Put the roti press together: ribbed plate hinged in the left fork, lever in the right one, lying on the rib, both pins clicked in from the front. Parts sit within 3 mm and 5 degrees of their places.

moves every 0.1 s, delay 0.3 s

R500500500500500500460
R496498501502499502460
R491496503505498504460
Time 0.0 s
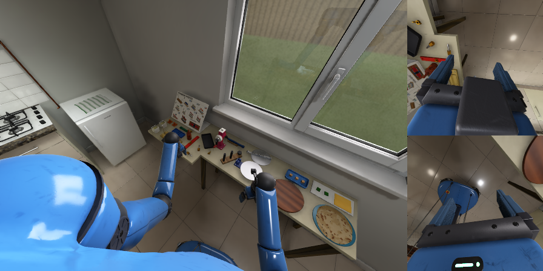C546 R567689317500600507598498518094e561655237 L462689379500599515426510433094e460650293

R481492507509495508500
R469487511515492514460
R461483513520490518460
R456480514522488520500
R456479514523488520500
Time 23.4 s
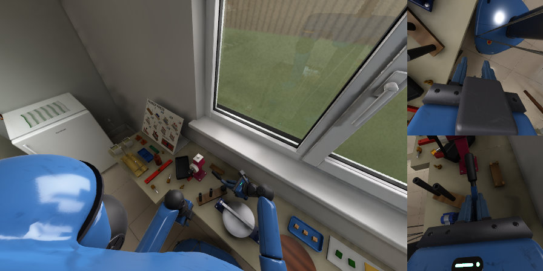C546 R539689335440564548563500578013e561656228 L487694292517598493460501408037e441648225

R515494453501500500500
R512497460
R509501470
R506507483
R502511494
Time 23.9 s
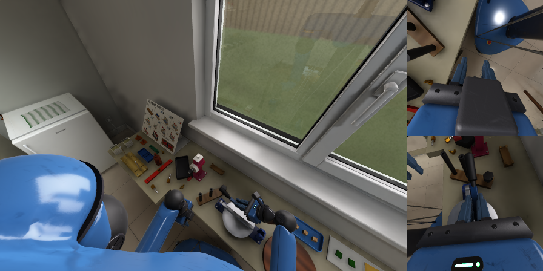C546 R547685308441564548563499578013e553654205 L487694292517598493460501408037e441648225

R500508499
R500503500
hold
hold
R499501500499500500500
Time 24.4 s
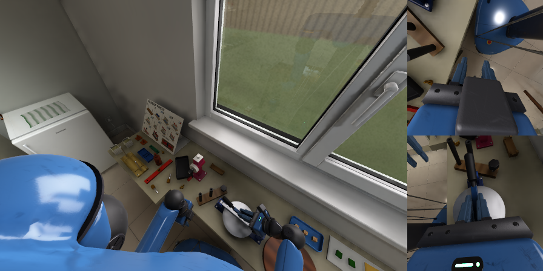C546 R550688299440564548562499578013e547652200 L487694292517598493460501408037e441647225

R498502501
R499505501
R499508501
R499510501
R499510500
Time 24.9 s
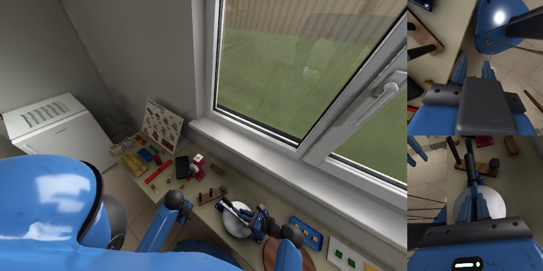C546 R550689299440565548562500578013e548652200 L487694292517598493460501408037e441648225

R500510500
R500509499
R502506499
R503504498
hold
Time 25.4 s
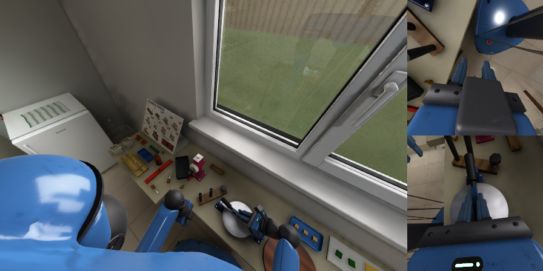C546 R549694299440565548562500578013e548652200 L487694292517598493460501408037e441648225

hold
hold
R500501499500500500519
hold
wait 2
R500501500
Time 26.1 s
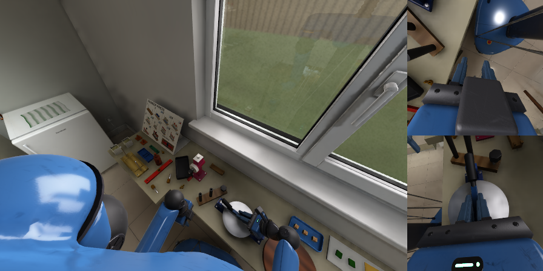C546 R550696299440564548563500578013e548652200 L487694292517598493460501408037e441648225

hold
hold
hold
R500497500500500500504
R500491500
R503482500
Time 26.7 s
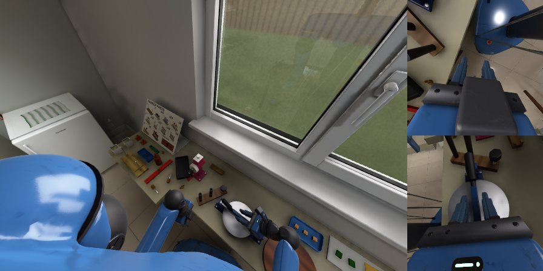C546 R550697299440564548562500578032e548652200 L487694292517598493460501408037e441647225

R507472501500501500500
R515465503500504500500
R525464505500507500500
R531464505500509500500
R534465505500511500500
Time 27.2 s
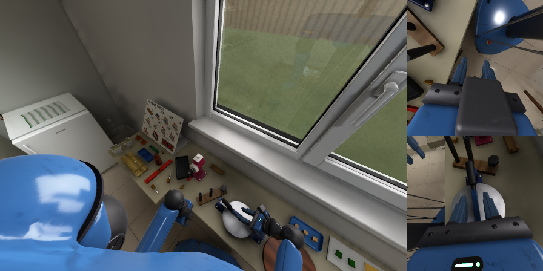C546 R552689299441564548563500578036e547652201 L487694292517598493460501408037e441648225

R535465506500512500500
R534465505500513500500
R534465505500514500500
R534465505500514500500
R533466504500513500500
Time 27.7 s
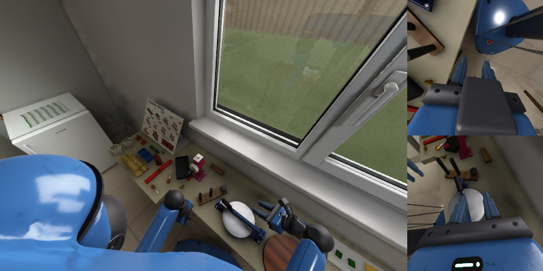C546 R568669302450564558576500565036e548654209 L487694292517598493460501408037e441648225

R530469504500511500500
R524476503500509500500
R516484502500506500500
R508491501500503500500
R503496501
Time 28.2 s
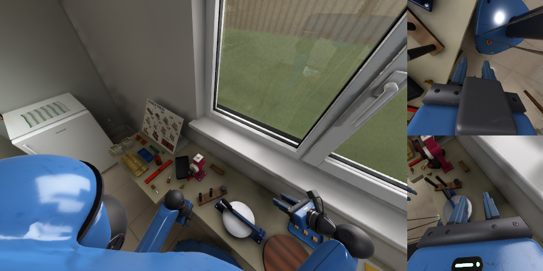C546 R586651304466564569590500544036e555656220 L487694292517598493460501408037e441648225

hold
hold
B497501498
B489503493
B479505487
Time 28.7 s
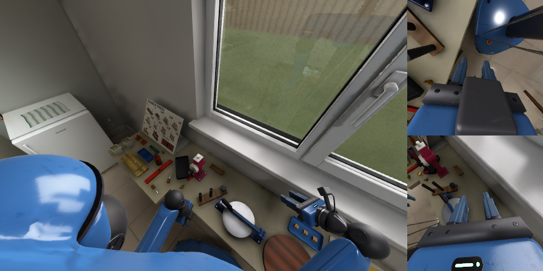C546 R591646305470565570592500539036e559656223 L487694292517598493460501408037e441648225

B468508480
B457512473
B449514468
B444516464
B441517462
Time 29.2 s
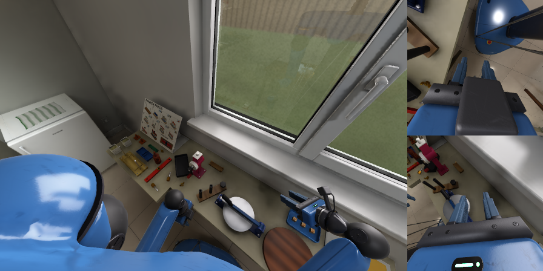C546 R591646304470565570592500539036e558656221 L486694291516598493460500408037e441647224

B438518460
B438518460
B441517461
B445516464
B451514468
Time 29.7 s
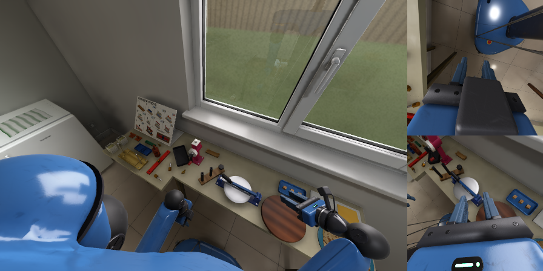C546 R591646305470564570592500539036e559656223 L486694292517598493460501408037e441648225

B458512473
B468509479
B478506485
B489502492
hold
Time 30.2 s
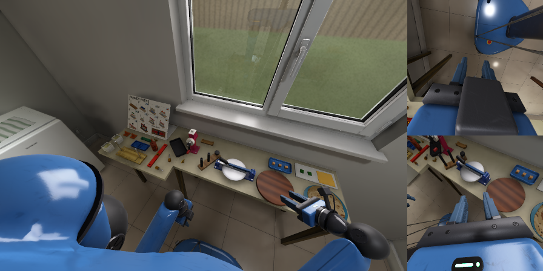C545 R591646305470564571592500539036e558656222 L487694293517598494460501408037e441648225

hold
hold
hold
hold
hold
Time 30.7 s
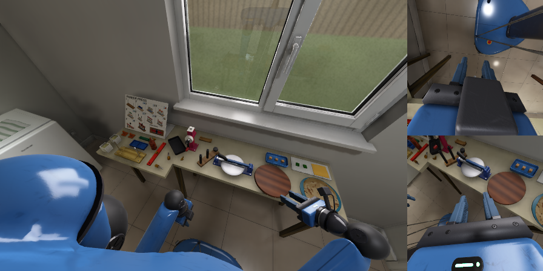C546 R591646305470564570592500539036e559656223 L487694292517598493460501408037e441648225

hold
hold
hold
L500500501
L496500505
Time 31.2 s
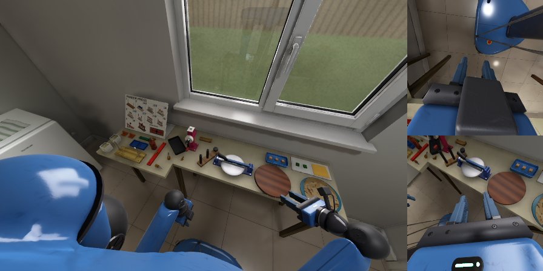C546 R591646305470564570592500539036e559656223 L487694292517598493460501408037e442648226

L490500511
L483501521501500501500
L477502531501500502500
L471503538501500503500
L468503541501500504500
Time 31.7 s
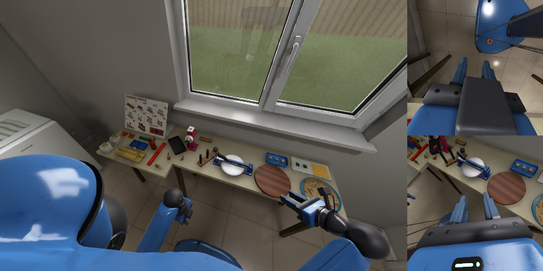C546 R591646305470564570592500539036e559656223 L485694295517598493460501408037e445648226

L467503542501500505500
L467503542502500505500
L467502541502500506500
L467502541502500507500
L467503542503500507500
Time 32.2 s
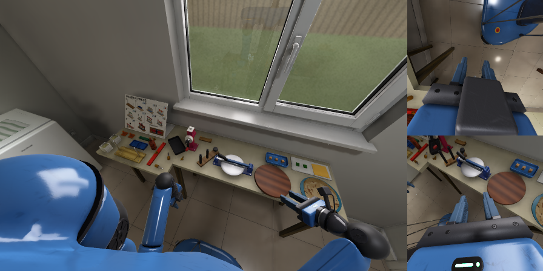C546 R591646305470564570592500539036e559656223 L469696314512599495460500408037e457654239

L467503543503499507500
L467502542503499507500
L467502542502500506500
L468502542501500504500
L469502542
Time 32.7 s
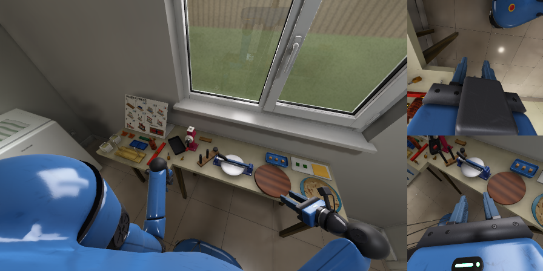C546 R591646305470564570592500539036e559656223 L450697337501600498460499408037e459656260

L469502541500500499500
L470502540499500496500
L472502540498500492500
L474503538497500489500
L477504532497500489500
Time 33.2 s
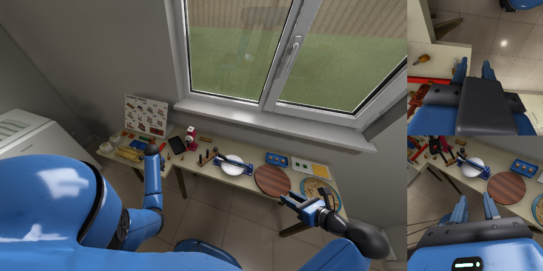C546 R591646305470564570592500539036e559656223 L433699360496600499461498408037e453653283

L483505524497501491500
L491507514498501495500
L497508505
L500505500
L500501499
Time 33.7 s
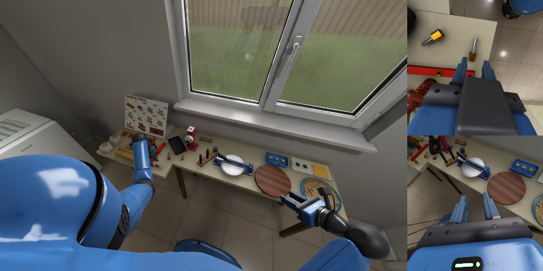C546 R591646305470564570592500539036e559656223 L419701378514599493460500408037e440640307

hold
hold
hold
hold
L501505500
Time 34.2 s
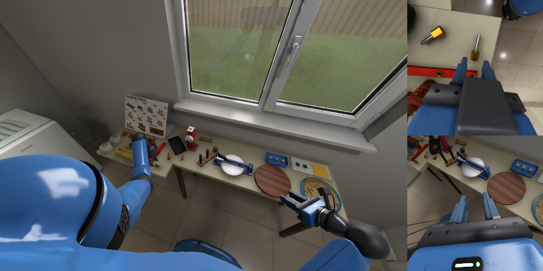C546 R591646305470564570592500539036e559656223 L418703379515599493460500409037e439639310

L502510500500501499500
L502515500500502499500
L502517500500502500500
L501515499500502500500
L500510500
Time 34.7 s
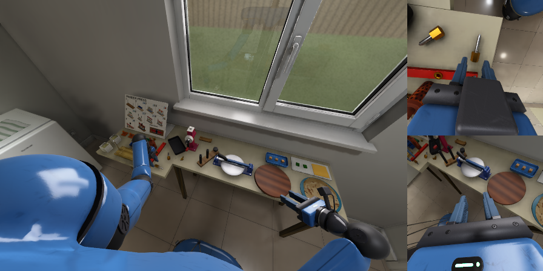C546 R591646305470564570592500539036e559656223 L419706379516598493459500409037e439638310

L500505500
hold
hold
L500499500500500500464
L500500500
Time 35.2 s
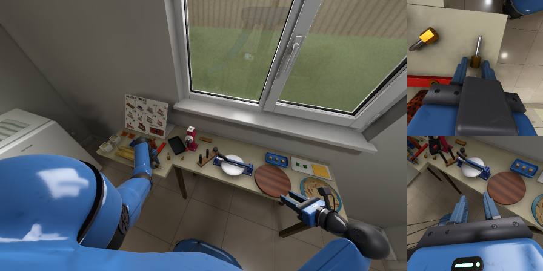C546 R591646305470564570592500539036e559656223 L419713379516598492457500410037e438637311

hold
hold
hold
hold
hold
hold
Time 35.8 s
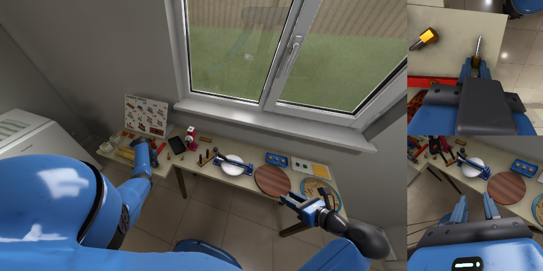C546 R591646305470564570592500539036e559656223 L419713379516598492457500410020e438637311

L500492500
L501485500
L507479499500498500500
L516476497500497500500
L531480494500494500500
L545487492500490499500
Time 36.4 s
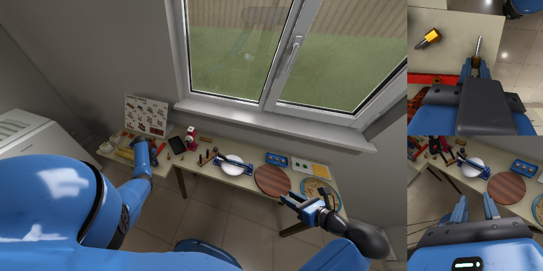C546 R591646305470565570592500539036e559656223 L420709379516598493457500410020e439638310

L552493491500486499500
L552496491499482500500
L552498490499477499500
L552499489500474499500
L552499488500472499500
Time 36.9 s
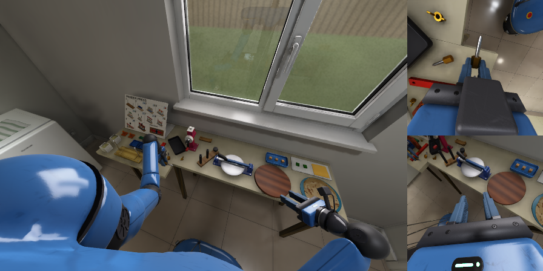C546 R591646305470565570592500539036e559656223 L441701376517599496475500403020e448645302

L551499488500469499500
L551499488500468499500
L551499489500468500500
L551499490500468500500
L551499491500469499500
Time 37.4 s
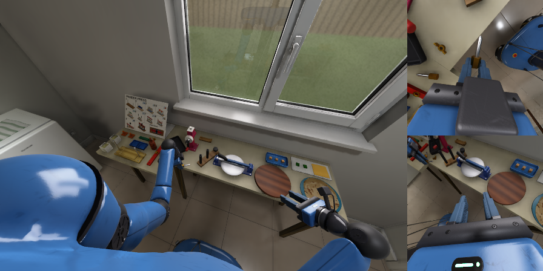C546 R591646305470565570592500539036e559656223 L469700370517598505527500404020e458651289

L552499493500470499500
L552499495500471499500
L551499499500473499500
L548500502500476499500
L542501505500481499500
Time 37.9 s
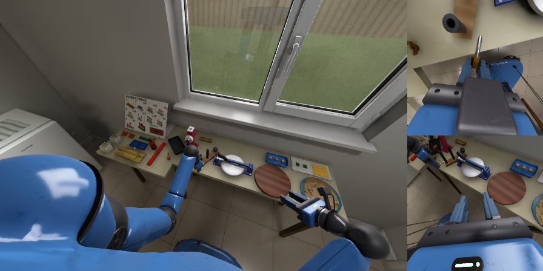C546 R591646305470565570592500539036e559656223 L495700366512598513572501431020e465653282

L533504506500486499500
L519507507500492499500
L507508507
L501505505
hold
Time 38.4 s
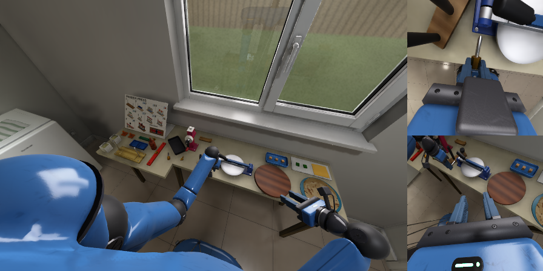C546 R591646305470565570592500539036e559656223 L520701368506598517594500466020e475650288

hold
hold
L501500502
L502500505
L503499508
L503499508
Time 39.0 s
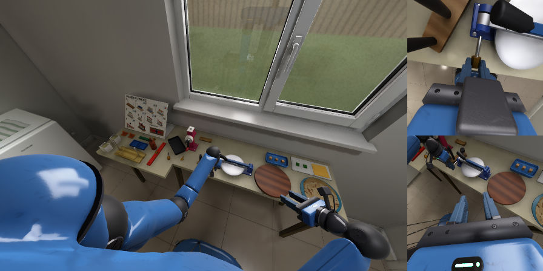C546 R591646305470564570592500539036e559656223 L521703369506598517594500467020e477649291

L503500509
L504499510
L504499510500500500500
L503499509
L503499510
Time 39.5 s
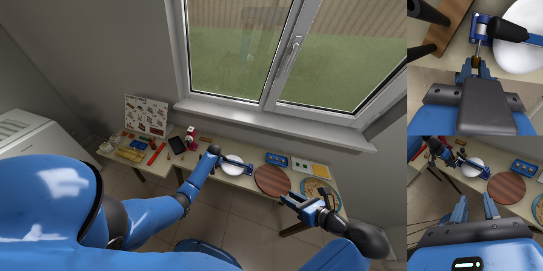C546 R591646305470564570592500539036e559656223 L523703373506598517594500467020e479647294

L504499512
L504500512
L504500511
L504500512
L503500512503500499500
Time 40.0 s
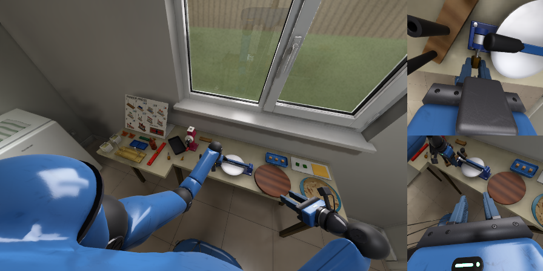C545 R591646305470564571592500539036e559656224 L524703378506599516594500467020e481644300

hold
hold
L505500515503499499500
L507500519504499499500
L508500523505500498500
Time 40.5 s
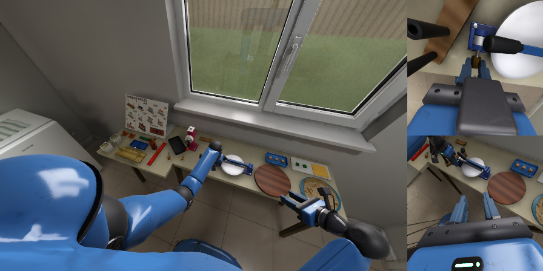C545 R591646305470564571592500539036e559656224 L524703379506599515594500466020e482644301

L507500520
L506500517
L506499519
hold
L506500518
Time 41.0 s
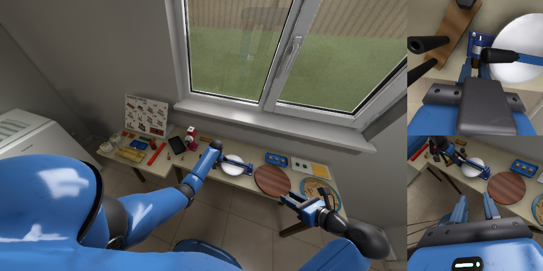C546 R591646305470564571592500539036e559656224 L526704382507598517594500466020e483642303

L504499512503500499500
L502499506502500500500
L500499502501500500500
L499499499
L499499498
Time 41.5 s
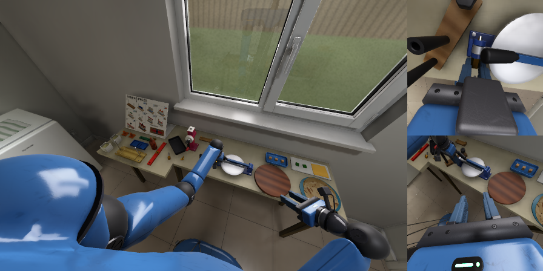C545 R591646306470564571592500539036e560656225 L526704383506598516594500466020e484642305

L499499499500500500500
hold
hold
L500499501
L501499502500500500518
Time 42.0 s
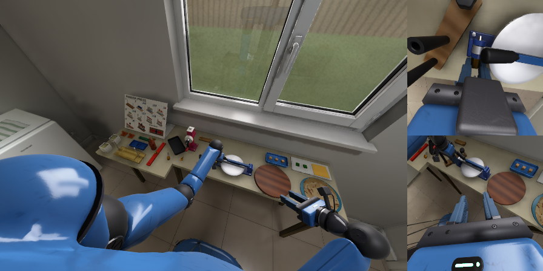C546 R591646305470565570592500539036e559656223 L525703380506598517594500467020e482642301

hold
hold
hold
hold
L500500500
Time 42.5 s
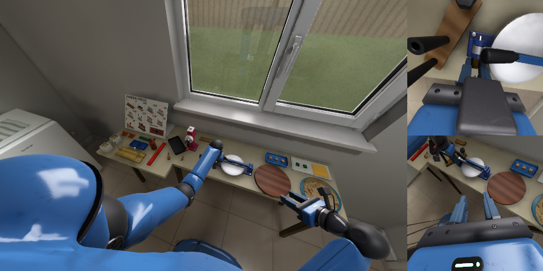C546 R591646305470564570592500539036e559656223 L526703382506598516594500466024e483642303

L499499499
L498495495
L495491489
L484488484502498500500
L472488481505496500500
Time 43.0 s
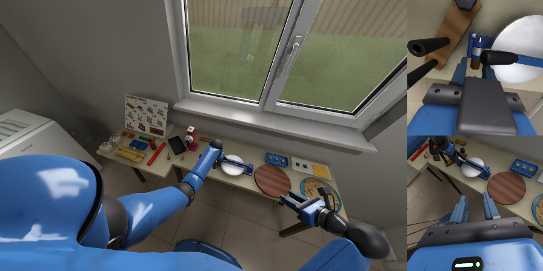C546 R591646305470564570592500539036e559656223 L525703382506598516594500466038e483642302

L460491482507494500500
L451494485509492500500
L446496493511490500500
L445497502513489500500
L446497510515488500500
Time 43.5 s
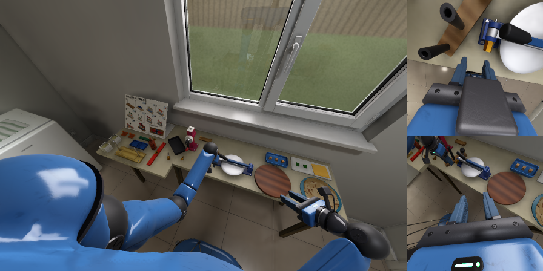C546 R591646305470564570592500539036e559656223 L517698374506597522595501470038e474650289

L446497515516486500500
L447497519517486499500
L447497521517486499500
L447497522517486500500
L447497522516487500500
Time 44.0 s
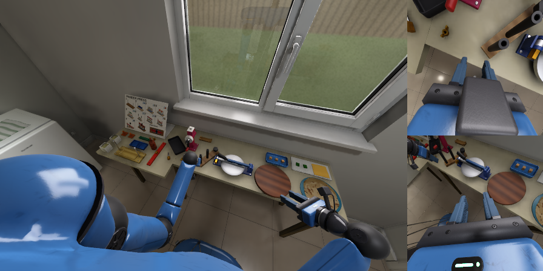C546 R591646305470564570592500539036e559656223 L485696375498588547600505494038e462655272

L448497521515489500500
L449497519513491500500
L456499515508494500500
L465501511504497500500
L479506506
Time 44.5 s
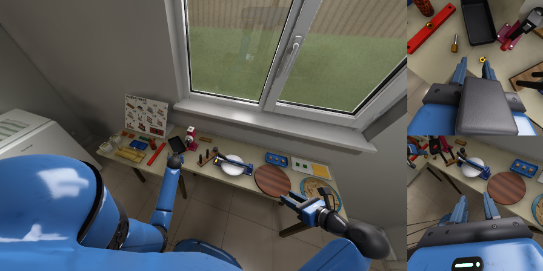C546 R591646305470564570592500539036e559656223 L456694386485570569598502519038e459656266

L491509503501499500500
L498506501
hold
hold
L500505502
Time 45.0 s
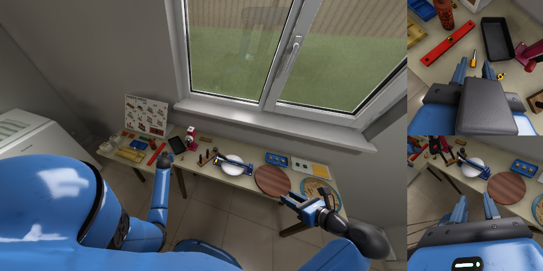C546 R591646305470564570592500539036e559656223 L440695391481565574597500525038e458656268

L499510504
L498517507
L498522508
L498522507
L499519504
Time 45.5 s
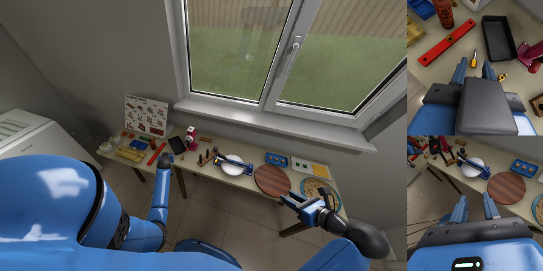C546 R591646305470564570592500539036e559656223 L440698392481564574597500525038e458656269

L499515501
L500509500
L500504500
hold
hold
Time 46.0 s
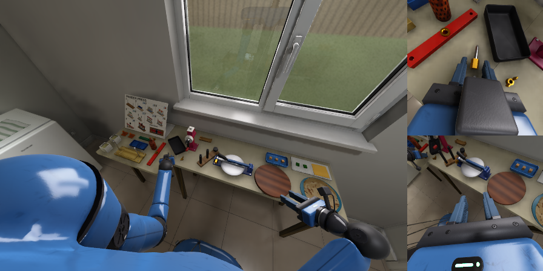C546 R591646305470565570592500539036e559656223 L439709395481564574597500525038e457655274

L500500499500500500462
hold
hold
hold
hold
hold
